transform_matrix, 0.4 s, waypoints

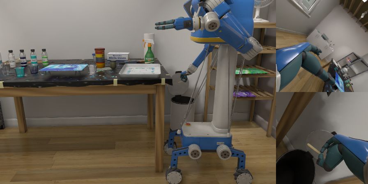R 98 -625 547, 3 -25 -97, 42 -87 24, 0, tips 18 35 106, 19 55 109, 6 45 64. L 347 463 1125, 78 -62 -3, -61 -78 14, 96, tips 15 12 123, 21 -106 124, 4 -106 125. Base. Camera 408 1709 1149, 6 -95 -29, -100 -6 -1
right matrix: 0.905 0.425 0.032 0.098 0.419 -0.873 -0.251 -0.625 -0.079 0.241 -0.967 0.547; gripper: 0.000; thumb: 0.018 0.035 0.106; index: 0.019 0.055 0.109; middle: 0.006 0.045 0.064
left matrix: 0.113 -0.614 0.781 0.347 0.093 -0.776 -0.623 0.463 0.989 0.143 -0.030 1.125; gripper: 0.096; thumb: 0.015 0.012 0.123; index: 0.021 -0.106 0.124; middle: 0.004 -0.106 0.125
base: 0.000 0.000 0.000

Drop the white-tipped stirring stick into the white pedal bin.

right matrix: 0.943 0.313 -0.112 0.086 0.291 -0.940 -0.176 -0.655 -0.161 0.134 -0.978 0.477; thumb: 0.018 0.038 0.104; index: 0.020 0.051 0.107; middle: 0.006 0.044 0.065
left matrix: 0.112 -0.614 0.782 0.347 0.094 -0.777 -0.623 0.463 0.989 0.143 -0.030 1.125
